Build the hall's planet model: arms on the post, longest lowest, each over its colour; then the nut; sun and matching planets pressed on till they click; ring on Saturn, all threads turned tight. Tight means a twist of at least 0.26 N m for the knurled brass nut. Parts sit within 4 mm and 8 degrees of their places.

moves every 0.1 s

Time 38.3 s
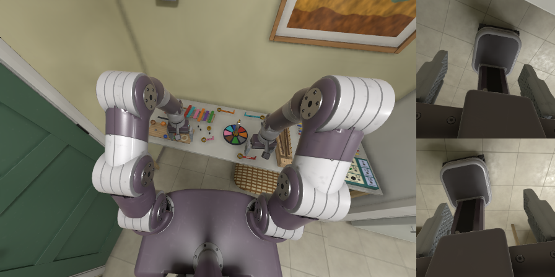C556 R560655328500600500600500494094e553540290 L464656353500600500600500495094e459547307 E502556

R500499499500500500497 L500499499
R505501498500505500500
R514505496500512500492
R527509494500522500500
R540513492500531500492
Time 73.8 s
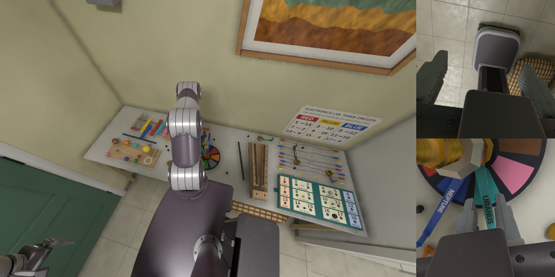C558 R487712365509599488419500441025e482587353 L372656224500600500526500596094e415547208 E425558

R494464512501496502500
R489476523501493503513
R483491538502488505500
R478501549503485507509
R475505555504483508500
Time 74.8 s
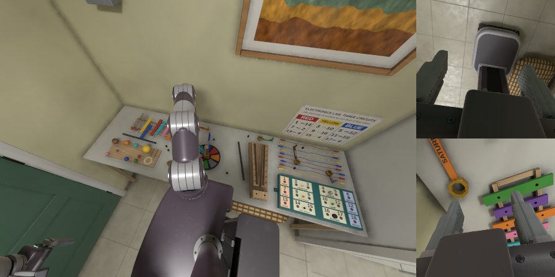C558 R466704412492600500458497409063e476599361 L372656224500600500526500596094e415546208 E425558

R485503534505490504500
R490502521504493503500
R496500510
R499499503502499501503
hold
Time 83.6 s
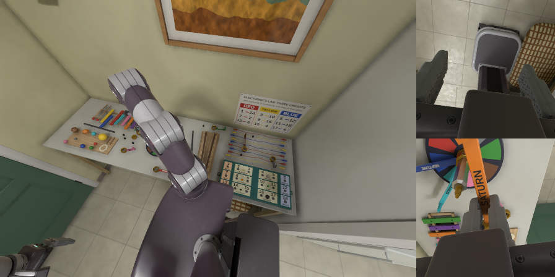C558 R411675368486599502484500401012e445565332 L373656224500600500526500596094e416546209 E425558

R531505523501499500500
R529509521501499499500
R522512515
R512519508
R504524502
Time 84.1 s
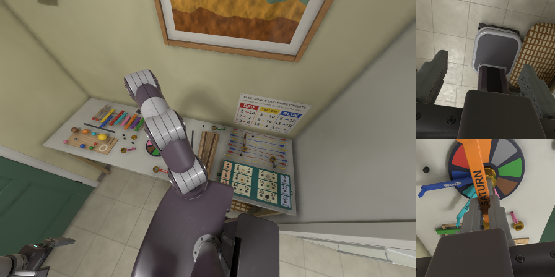C558 R421682377487599502485500401012e450570339 L372656224500600500526500596094e415546209 E425558

R501522499
R500516498
R501512498
R501512498
R501517499
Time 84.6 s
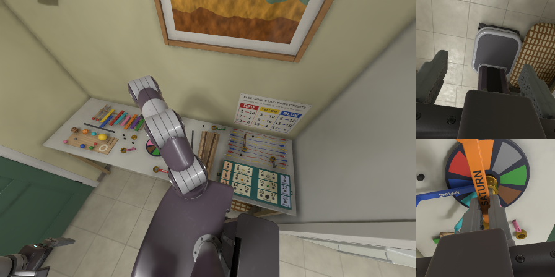C558 R421693377487599502485500401012e448577342 L372656224500600500526500596094e416546209 E425558

R501525499
R501530499
R501531499
R501529498
R501525498
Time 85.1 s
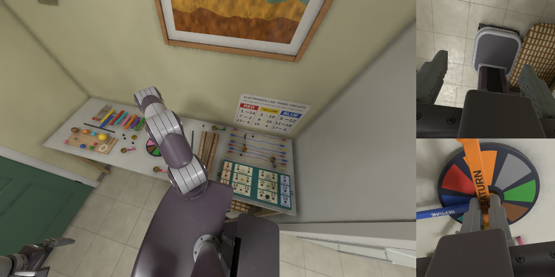C558 R422709376487599502485500401012e446590346 L372656224500600500526500596094e416546208 E425558

R501518499
R501510499
R501504499
R501500498
hold
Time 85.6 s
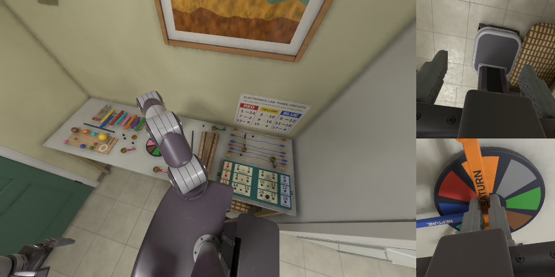C558 R421714377487599503485501401012e446596347 L372656224500600500526500596094e416546209 E425558

hold
R501499499500500500513
hold
hold
hold
R501493499
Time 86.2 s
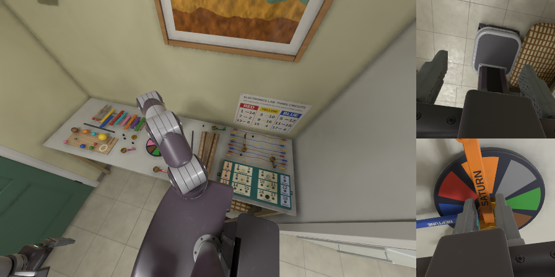C558 R421714377487599502485500401025e445596347 L372656224500600500526500596094e416546209 E425558

R501483499
R501471499
R502460499500499500500
R509459497500497500508
R521469496500494499500
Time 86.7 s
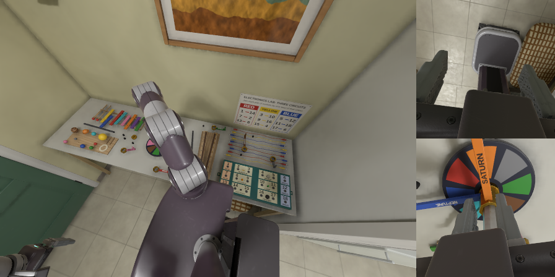C558 R423699376487599503487501401033e448582344 L372656224500600500526500596094e416546209 E425558

R536483495501490498514
R550496494501485498500
R559502494501482498511
R564504493502482497500
R566504492502481497506
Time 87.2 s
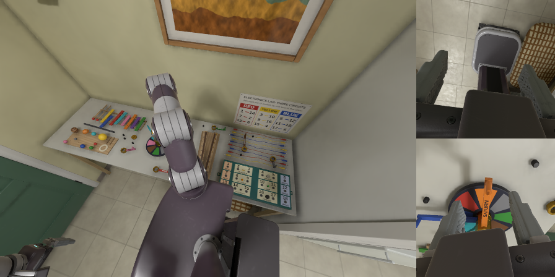C558 R449696373489599502514504401058e464576344 L372656224500600500526500596094e416546209 E425558

R566505491502481497500
R566505491502481497500
R566505491501481497500
R566504491501481497500
R566504491501481497500
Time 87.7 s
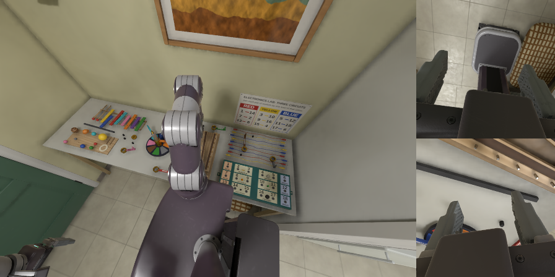C558 R483699369491600501548505412064e486577344 L372656224500600500526500596094e415547209 E425558

R566505491501481497500
R566505491501481497500
R566504491501481496500
R566504491501481496500
R566505491501481497500
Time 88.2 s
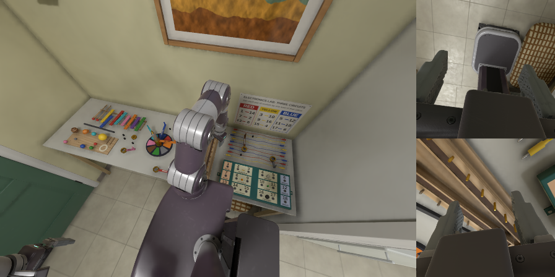C558 R517701365495600501575505434064e508580339 L372656224500600500526500596094e415547209 E425558

R566505491500481497500
R565505491500481497500
R565504491500481497500
R563504492500481497500
R558504492500483497500
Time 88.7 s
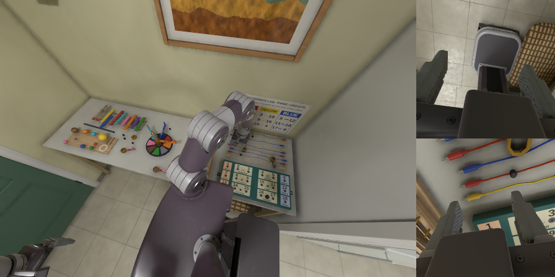C558 R551704361497600500594503465064e527588334 L372655224500600500526500596094e415547209 E425558

R548503493500486497500
R534502495500490497500
R520500497500494498500
hold
hold
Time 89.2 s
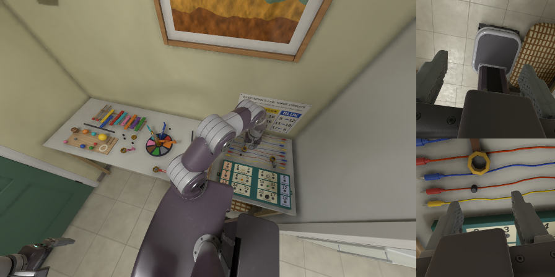C558 R566705359499600500598501480064e534593331 L372655224500600500526500596094e415547209 E425558

R500500499
hold
hold
R500505506500500500494
R500512513500500500478
